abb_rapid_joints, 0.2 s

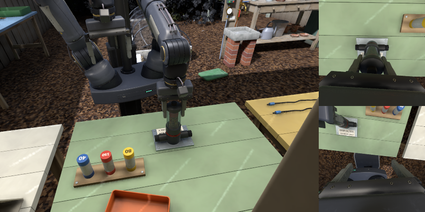R joints -9 11 24 92 -21 90 36, 376 -124 320, 0 0 -100, 0 -100 0, 110. L joints -49 57 -50 73 22 69 169, 539 36 143, 0 0 -100, -27 -96 0, 52. Torso joints 459. Base. Camera 1003 -191 559, -75 28 -60, 37 93 -2
T_ROB_R: MoveAbsJ [-9.2,10.6,24.4,92.3,-20.9,89.7,36.0], vmax, fine, tool0;
T_ROB_R: g_MoveTo 110.0;
T_ROB_L: MoveAbsJ [-49.2,57.0,-50.0,73.1,21.9,69.4,169.3], vmax, fine, tool0;
T_ROB_L: g_MoveTo 52.4;
Set_torso [459.1];
Set_base [0.0,0.0,0.0];

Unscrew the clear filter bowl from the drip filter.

T_ROB_L: MoveAbsJ [-49.3,57.0,-50.0,73.1,21.8,69.5,169.3], vmax, fine, tool0;
T_ROB_L: g_MoveTo 63.4;
Set_base [-0.1,0.0,0.0];
